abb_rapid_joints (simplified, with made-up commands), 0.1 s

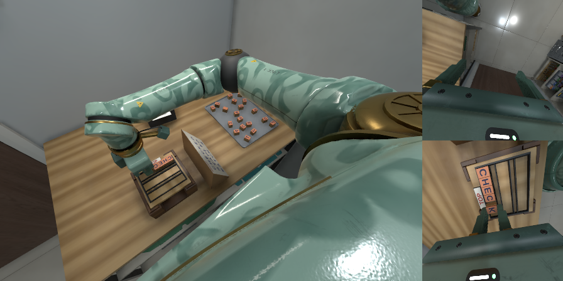R joints 82 19 -89 106 -141 110 146, 408 -31 113, 0 0 -100, -100 8 0, 21. L joints 23 128 -16 115 153 -93 38, 334 462 348, 0 0 -100, 0 100 0, 110. Torso joints 314. Base. Head -40 56. Camera 130 -46 558, 43 -36 -83, -65 -76 0
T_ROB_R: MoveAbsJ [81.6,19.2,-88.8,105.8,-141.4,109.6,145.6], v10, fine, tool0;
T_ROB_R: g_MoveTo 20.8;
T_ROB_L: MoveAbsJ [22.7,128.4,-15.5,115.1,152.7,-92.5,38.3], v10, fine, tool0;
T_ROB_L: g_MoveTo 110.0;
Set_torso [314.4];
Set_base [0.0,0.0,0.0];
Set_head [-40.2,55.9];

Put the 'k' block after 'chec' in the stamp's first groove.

T_ROB_R: MoveAbsJ [80.6,19.5,-89.3,105.5,-142.1,108.7,145.7], v60, fine, tool0;
T_ROB_R: g_MoveTo 0.0;
